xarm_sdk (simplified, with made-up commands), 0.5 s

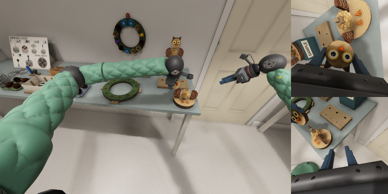R 789 -368 187, 38 55 -74, 82 -57 0, 32. L 773 -81 153, 52 -15 -84, -72 47 -52, 74. Base. Camera 146 9 586, 73 11 -67, 15 -99 0
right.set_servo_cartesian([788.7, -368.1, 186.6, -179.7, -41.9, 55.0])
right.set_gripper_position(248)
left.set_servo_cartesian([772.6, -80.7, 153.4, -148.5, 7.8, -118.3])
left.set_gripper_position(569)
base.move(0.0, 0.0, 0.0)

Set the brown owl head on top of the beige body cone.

right.set_servo_cartesian([788.5, -368.1, 186.6, -179.7, -41.9, 55.0])
left.set_servo_cartesian([760.2, -138.4, 186.1, -161.5, 35.4, -152.1])
left.set_gripper_position(450)
